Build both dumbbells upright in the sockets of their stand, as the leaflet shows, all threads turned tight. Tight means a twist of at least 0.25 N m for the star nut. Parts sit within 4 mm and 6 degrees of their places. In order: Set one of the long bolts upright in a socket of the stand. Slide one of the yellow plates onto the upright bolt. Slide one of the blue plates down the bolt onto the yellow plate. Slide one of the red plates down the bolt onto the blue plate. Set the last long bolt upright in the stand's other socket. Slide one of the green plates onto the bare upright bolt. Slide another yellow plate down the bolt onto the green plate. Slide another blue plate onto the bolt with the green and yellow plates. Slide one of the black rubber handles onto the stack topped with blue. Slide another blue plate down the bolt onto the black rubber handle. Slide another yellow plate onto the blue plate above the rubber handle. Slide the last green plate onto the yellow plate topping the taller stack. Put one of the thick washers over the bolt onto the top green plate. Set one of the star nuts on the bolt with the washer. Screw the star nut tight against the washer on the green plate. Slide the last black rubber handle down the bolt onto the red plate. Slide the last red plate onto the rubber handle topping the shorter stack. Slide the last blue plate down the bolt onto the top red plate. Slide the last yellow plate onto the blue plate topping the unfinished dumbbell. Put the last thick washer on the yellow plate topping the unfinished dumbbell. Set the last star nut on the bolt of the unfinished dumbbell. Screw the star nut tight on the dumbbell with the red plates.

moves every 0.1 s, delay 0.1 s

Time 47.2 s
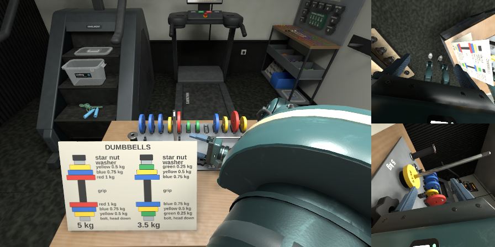C538 R503637393409497540508401510084e560569344 L372542281500600501565500576110e396500210 E451539

R509475549477519514500
R502473547476519514500
R495471546476520513500
R489469544476520512500
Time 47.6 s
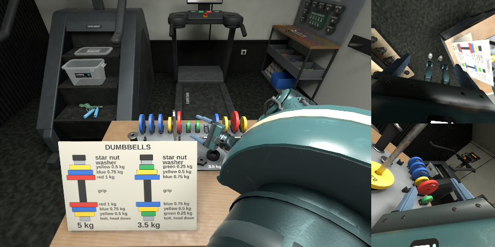C538 R507627412422497563533413536084e564563344 L372542281500600501565500576110e396500210 E451539

R483468541477520512500
R479469538477520512500
R475473532478519511500e493486506
R474477527480517509500
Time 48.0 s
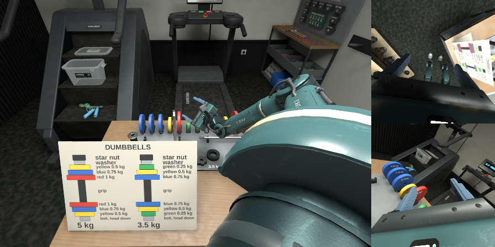C538 R501614429443510581559436549084e567554345 L372542281500600501565500576110e396500210 E451539

R472480522481516508500
R471484518481517508500
R469487515481517509500
R466494510480519509500
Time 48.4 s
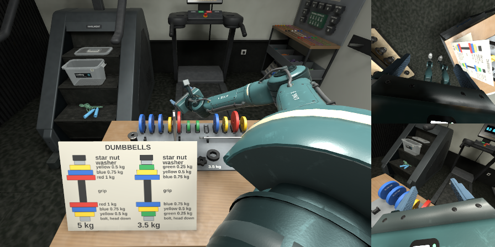C538 R489605439460528587578460548084e559550349 L372542281500600501565500576110e396500210 E451539

R463501505479522510500
R463514494479523510500
R467527484481522509500
R476539475484520508500
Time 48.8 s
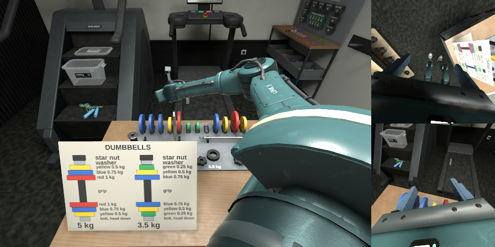C538 R474605441479549585593484532084e541548354 L372542281500600501565500576110e396500210 E451539

R485546471487517507500e468515498
R493548471491514506500
R497545473494511504500
R500537478496508503500
